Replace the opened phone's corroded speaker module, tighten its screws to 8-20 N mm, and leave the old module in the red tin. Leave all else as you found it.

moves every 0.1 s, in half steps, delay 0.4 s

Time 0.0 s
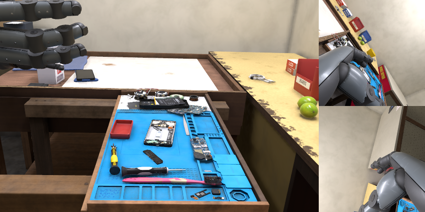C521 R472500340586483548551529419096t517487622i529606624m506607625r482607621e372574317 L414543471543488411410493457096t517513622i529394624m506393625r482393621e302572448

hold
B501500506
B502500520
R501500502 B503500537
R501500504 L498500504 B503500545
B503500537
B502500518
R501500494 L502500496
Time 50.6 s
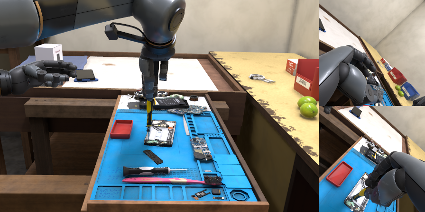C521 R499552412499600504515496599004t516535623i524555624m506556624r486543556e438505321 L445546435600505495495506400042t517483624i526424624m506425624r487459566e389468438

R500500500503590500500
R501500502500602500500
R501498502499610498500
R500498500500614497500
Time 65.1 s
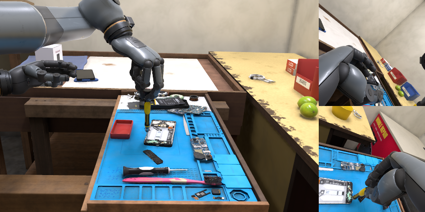C521 R498552411506600498583494444004t517535623i524555625m506556624r486543556e438509342 L445546435600505495495506400042t517483624i526424624m506425624r487459566e388468438

R499500496
hold
R500498500
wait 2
R498500501
R500500503
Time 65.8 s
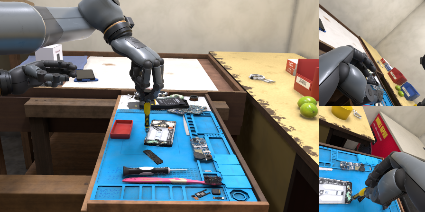C521 R497552411506600498583494444004t517535623i524555625m506556624r486543556e438509342 L445546435600505495495506400042t517483624i526424624m506425624r487459566e388468438

hold
hold
hold
R500502500
R500504500
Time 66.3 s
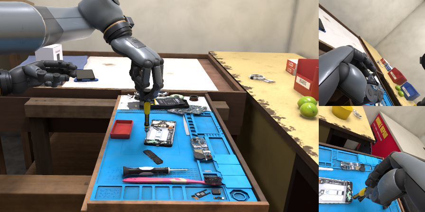C521 R497552411506600498583494444004t517535623i524555625m506556624r486543556e438509342 L445546435600505495495506400042t517483624i526424624m506425624r487459566e388468438

R500508500
R498508501
hold
hold
Rt502511496
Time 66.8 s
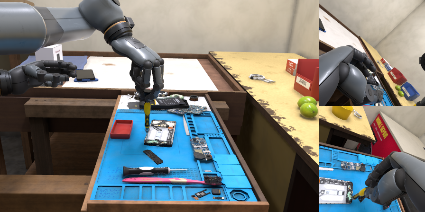C521 R498553412506600498583494444004t517535623i524555625m506556624r486543556e438509342 L445546435600505495495506400042t517483624i526424624m506425624r487459566e388468438

hold
hold
hold
R502504499500454500500e506494449
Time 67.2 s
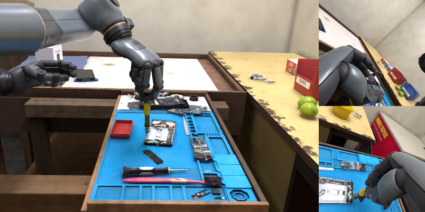C521 R497553412506600498583494444004t517535623i524555625m506556624r486543556e438509342 L445546435600505495495506400042t517483624i526424624m506425624r487459566e388468438

R502504499500408500500
R502504496501388502500e499486386
R500506497500386503500
R499506498498386501500
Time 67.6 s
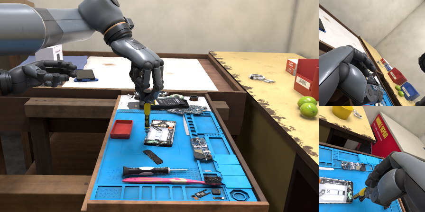C521 R497553412506600499585494448004t517535623i524555625m506556624r486543556e438509339 L445546435600505495495506400042t517483624i526424624m506425624r487459566e388468438

R498506501500388500500e488482436
R502506499501400502500
R503506498501412502500e497480487
R503506500501416502500
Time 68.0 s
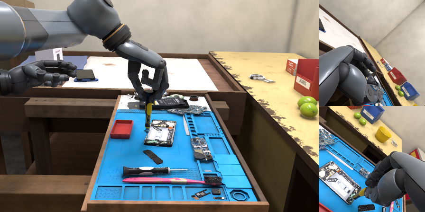C521 R498553412505600502597495525004t517535623i524555625m506555624r486543556e437506317 L445546434600505495495506400042t517483624i526424624m506425624r487459566e388468438

R503506500500418500500
R501504502500418500500
R500504500500418500500e509536559
R500504500501420502500
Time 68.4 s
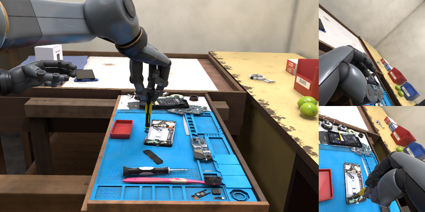C521 R498553412502600505557495582004t517535623i524555625m506555624r486543556e436502314 L445546435600505495495506400042t517483624i526424624m506425624r487459566e388468438

R500504500500422503500
R498504501498438501500
R497504502500470500500
hold
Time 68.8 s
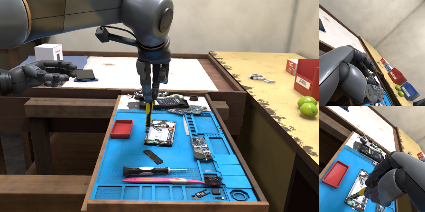C521 R498553412499600505500495600004t517535623i524555625m506555624r486543556e438507326 L445546435600505495495506400042t517483624i526424624m506425624r487459566e388468438

R500504497498500501500
R502504496t500510497m500495498
hold
R500504500
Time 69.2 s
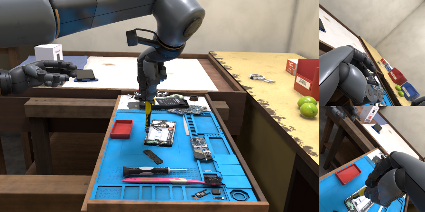C521 R498553413497600505466494594004t517535623i524555625m506556624r486543556e439507338 L445546435600505495495506400042t517483624i526424624m506425624r487459566e388468438

R500504500
R502500499
R502492499
R502490499499518498500
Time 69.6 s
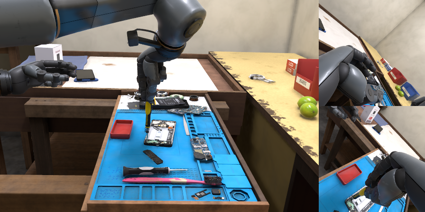C521 R498553412496600505466494594004t517535623i524555625m506556624r486543556e439507339 L445546435600505495495506400042t517483624i526424624m506425624r487459566e388468438

R502492499499550498500t500507498i500497499m500496499
R500498497500574500500
R499498496502582499500t500508498i500496499m500496498
R499500498502586499500t501509497i500495498m500495497
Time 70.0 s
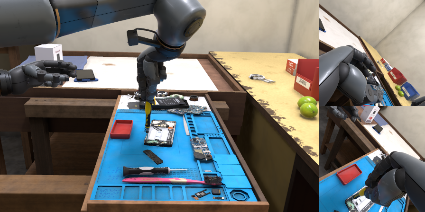C521 R498552412496600505467494594004t517535623i524555625m506556624r486543556e439506336 L445546435600505495495506400042t517483624i526424624m506425624r487459566e388468438

R496500501501586502500t501511497i500494498m500494497
R496500501503586500500e492502468
R498498501502586499500i500495498
R500500500502592499500
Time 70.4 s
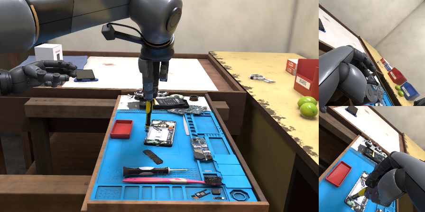C521 R499552411500600505520496598004t516535623i524555625m506556625r486543556e437506317 L445546435600505495495506400042t517483624i526424624m506425624r487459566e388468438

R498500501502604499500
R498500501502612499500
R500498503500614500500e513510584
R498498501500614500500
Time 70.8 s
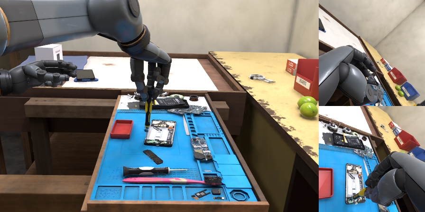C521 R498552411503600504574495567004t516535623i524555625m506556624r486543556e436507313 L445546435600505495495506400042t517483624i526424624m506425624r487459566e388468438

R498496501499614498500e503504617
R497498502497588500500
R497500502497544500500
R499500498498514501500
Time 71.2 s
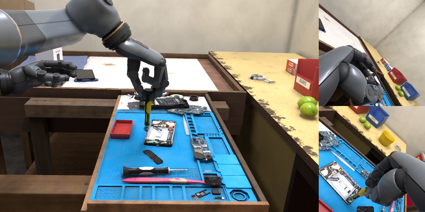C521 R498552411505600502600495492004t516535623i524555624m506556624r486543556e438510329 L445546435600505495495506400042t517483624i526424624m506425624r487459566e388468438

R501500494
hold
hold
R498500501
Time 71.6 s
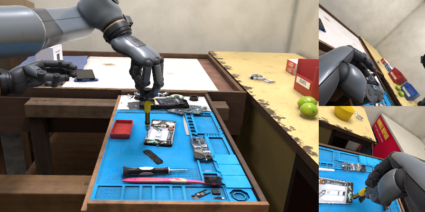C521 R497552412506600499583494445004t517535623i524555624m506556624r486543556e438511342 L445546435600505495495506400042t517483624i526424624m506425624r487459566e388468438

R500500503
R500500503
hold
hold
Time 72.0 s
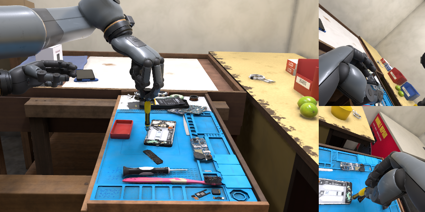C521 R497552411506600498583494444004t517535623i524555624m506556624r486543556e438511342 L445546435600505495495506400042t517483624i526424624m506425624r487459566e388468438

hold
R498502497
R498504494
R499504496
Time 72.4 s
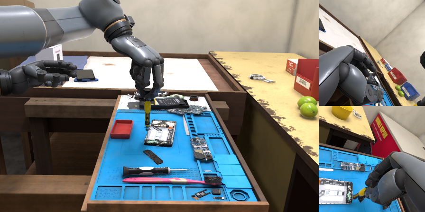C521 R497552412506600498583494444004t517535623i524555624m506556624r486543556e438511343 L445546435600505495495506400042t517483624i526424624m506425624r487459566e388468438

hold
hold
hold
hold
R499498498
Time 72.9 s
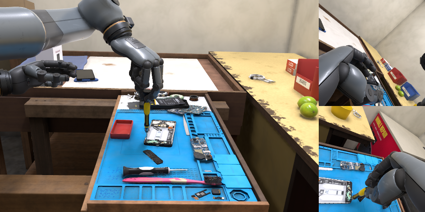C521 R497552411506600498583494444004t517535623i524555624m506556624r486543556e438511342 L445546435600505495495506400042t517483624i526424624m506425624r487459566e388468438

R500498497
hold
hold
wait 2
R500498503
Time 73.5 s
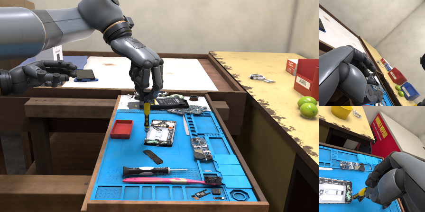C521 R497552411506600498583494444004t517535623i524555624m506556624r486543556e438511342 L445546435600505495495506400042t517483624i526424624m506425624r487459566e388468438

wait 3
R500502500
R500506500
R500508500
R500506500
R499506498
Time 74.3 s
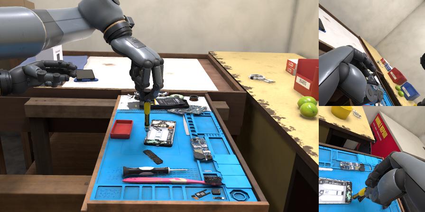C521 R497552411506600498583494444004t517535623i524555624m506556624r486543556e438511342 L445546435600505495495506400042t517483624i526424624m506425624r487459566e388468438

hold
R500506500
hold
hold
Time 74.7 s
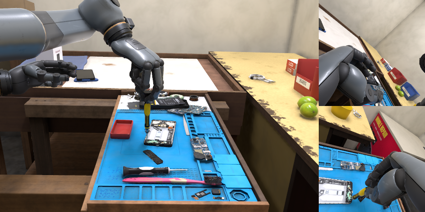C521 R497553411506600498583494444004t516535623i524555624m506556624r486543556e438512342 L445546435600505495495506400042t517483624i526424624m506425624r487459566e388468438

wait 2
R503506500500452500500
R506504501500406500500e506488401
R505506496498388501500
R503506498500388503500
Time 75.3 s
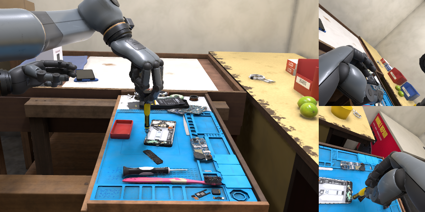C521 R497553411506600499583494444004t516535623i524555624m506556624r486543556e438512342 L445546435600505495495506400042t517483624i526424624m506425624r487459566e388468438

R503506500501386502500e488490417
R502506503500388500500
R502506503500396500500e494476467
R503506500501408502500
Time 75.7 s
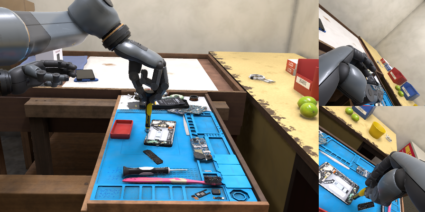C521 R498553411505600502599495515004t517535623i524555624m506556624r486543556e438509322 L445546434600505495495506400042t517483624i526424624m506425624r487459566e388468438

R504506499501414502500
R504506502501416502500
R502506503500416500500
R500504503500418500500
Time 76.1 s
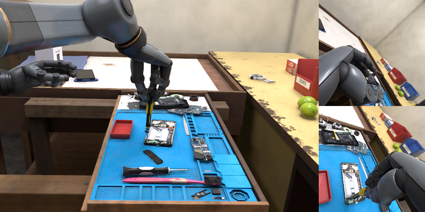C521 R499553412502600504562495579004t517535623i524555624m506556624r486543556e436505314 L445546435600505495495506400042t517483624i526424624m506425624r487459566e388468438

R500504503501422502500
R500504503501424502500
R497504502500442500500
R494504502500470500500
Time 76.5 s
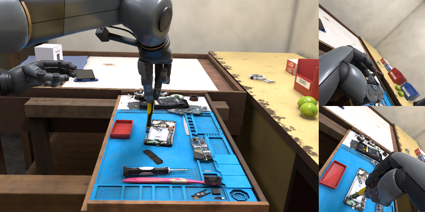C521 R499553412499600505506495600004t516535623i524555624m506556624r486543556e438507324 L445546435600505495495506400042t517483624i526424624m506425624r487459566e388468438

hold
R500504497
hold
R502504499
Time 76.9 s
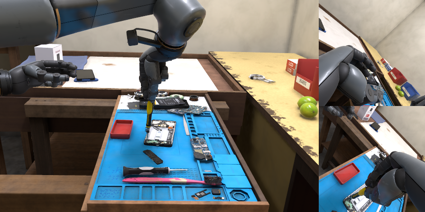C521 R498553413497600505466494594004t516535623i524555624m506556624r486543556e438506340 L445546435600505495495506400042t517483624i526424624m506425624r487459566e388468438

R500504500
R500500500
R503498500
R507500499t502509497i500496499
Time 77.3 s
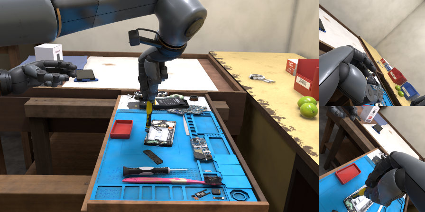C521 R498553413497600505466494594004t516535623i524555624m506556624r486543556e438506341 L445546435600505495495506400042t517483624i526424624m506425624r487459566e388468438

R510498500t502507498i500497499m500495498
R514496499
R513496497500506500500t501507498
R508498497500522497500
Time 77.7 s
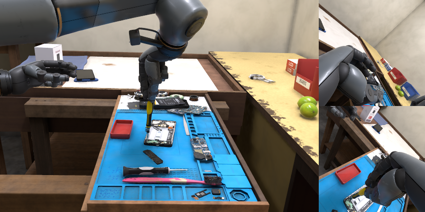C521 R499553413496600505466494594004t517535623i524555624m506556624r486543556e438506342 L445546435600505495495506400042t517483624i526424624m506425624r487459566e388468438

R501498494502536496500
R497498492505540496500
R496498495505540496500t500508497
R496498498503540495500t500510496i500495498m500495497e495498433
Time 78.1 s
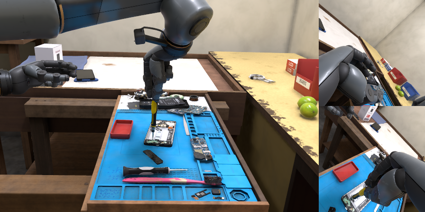C521 R502552412498600505473495596004t518535623i524556625m506556624r486543556e438506341 L445546435600505495495506400042t517483624i526424624m506425624r487459566e388468438

R499498498502552496500t500511496i500494498m500494497
R500498497502568499500
R500500500503578500500
R502500503503582500500e494512477
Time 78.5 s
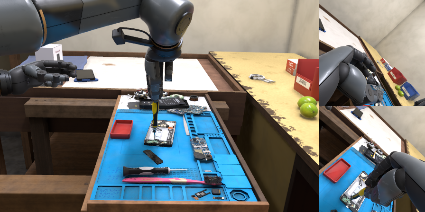C521 R502552411503600507502493600004t517535623i524555625m506556624r486543556e438508324 L445546435600505495495506400042t517483624i526424624m506425624r487459566e388468438

R504500505500586500500
R505500503500592500500
R507498502502602499500
R507498502502612499500
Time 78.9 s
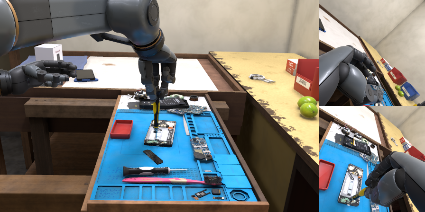C521 R502552411507600505553492584004t517535622i524555625m506556624r486543556e436507314 L445546435600505495495506400042t517483624i526424624m506425624r487459566e388468438

R507498502500614500500
R507498502497616500500
R507498502497616500500
R504500502497606500500e485494632
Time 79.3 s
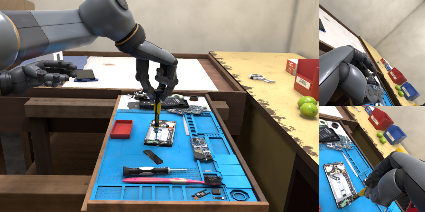C521 R503552411508600500596492527004t517535622i524555625m506556624r486543556e437511322 L445546435600505495495506400042t517483624i526424624m506425624r487459566e388468438

R500500500498584501500e483478610
R500498500498566501500e477464590
R502498499498558501500e469462593
R502498499497548500500
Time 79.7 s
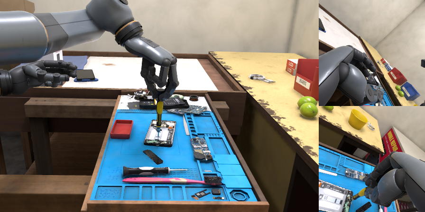C521 R505552412505600494585492448004t517535622i524555625m506556624r486543556e437512347 L445546435600505495495506400042t517483624i526424624m506425624r487459566e388468438

R500498500499526498500
R498498501500508500500
Re498490501
hold
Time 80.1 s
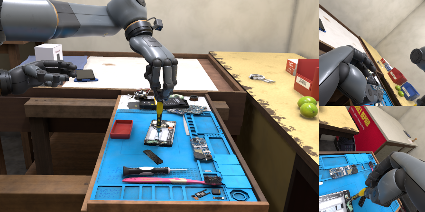C521 R505552411502600492555492417004t517535622i524555625m506556624r486543556e430506367 L445546435600505495495506400042t517483624i526424624m506425624r487459566e388468438

hold
hold
R503502500
R504504499
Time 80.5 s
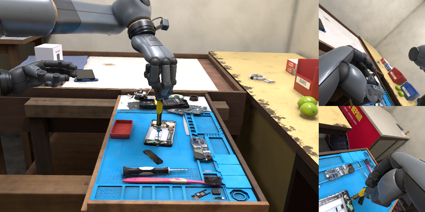C521 R505552411502600492551492415004t517535622i524555625m506556624r486543556e429504369 L445546435600505495495506400042t517483624i526424624m506425624r487459566e388468438

hold
hold
hold
R500502500
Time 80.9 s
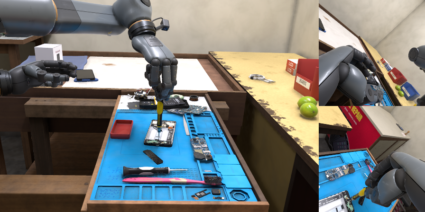C521 R506552411501600492552492415004t517535622i524555625m506556624r486543556e429505370 L445546435600505495495506400042t517483624i526424624m506425624r487459566e388468438

R500506500
R500508500
R500508500
hold
hold
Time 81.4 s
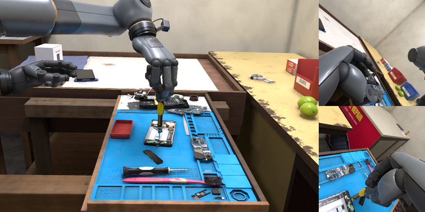C521 R506553411502600492552492415004t517535622i524555625m506556624r486543556e429505371 L445546435600505495495506400042t517483624i526424624m506425624r487459566e388468438

R500506500
hold
R500506500500496500500
R500506500500478500500
R500506500501458502500
R499504498501448502500
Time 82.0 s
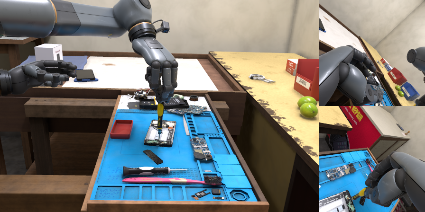C521 R506553411502600492552492415004t517535622i524555625m506556624r486543556e428505371 L445546435600505495495506400042t517483624i526424624m506425624r487459566e388468438

R499504498500444500500
R498504501498424501500e524510402
R497506502500402503500
R497504500501392502500
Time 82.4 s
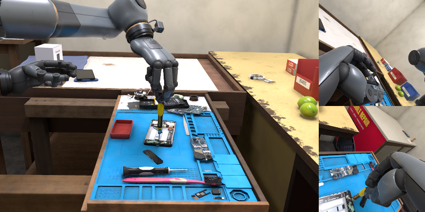C521 R506553412504600492568492427004t517535622i524555625m506556624r486543556e435505356 L445546435600505495495506400042t517483624i526424624m506425624r487459566e388468438

R496504498500390500500
R494506499500388500500
R494506499501390502500e491486421
R498506497501400502500
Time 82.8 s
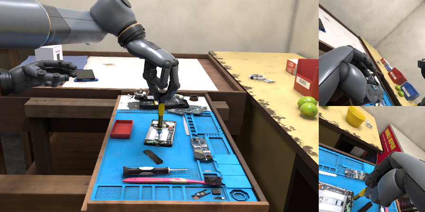C521 R506553412507600495597492479004t517535622i524555625m506556624r486543556e439506334 L445546435600505495495506400042t517483624i526424624m506425624r487459566e388468438

R499506496500410500500
R499506496500416500500
R499506496501420502500
R500504497500420503500
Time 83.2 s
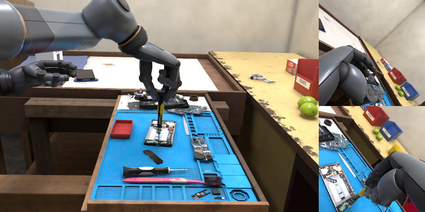C521 R505553412508600501583492555004t517535622i524555625m506556624r486543556e437504317 L445546435600505495495506400042t517483624i526424624m506425624r487459566e388468438

R500504497500422500500
R499504498500424500500e506530569
R500502497500426500500
R499504498501438502500
